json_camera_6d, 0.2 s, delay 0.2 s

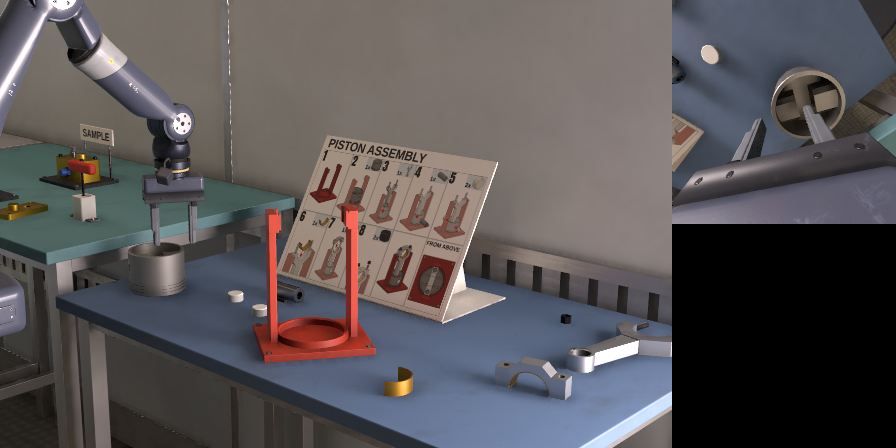R -308 26 2023, -1 97 24, -96 6 -27, 56. Base. Camera 624, 0 -97 -25
{"arm": {"position": [-0.308, 0.026, 2.023], "rotation": [0.278, 0.236, -0.931, -0.960, 0.063, -0.271], "gripper": 0.056}, "base": [0.000, 0.000, 0.000]}

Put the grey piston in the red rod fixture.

{"arm": {"position": [-0.310, 0.078, 2.035], "rotation": [0.278, 0.236, -0.931, -0.960, 0.063, -0.271], "gripper": 0.056}, "base": [0.000, 0.000, 0.000]}
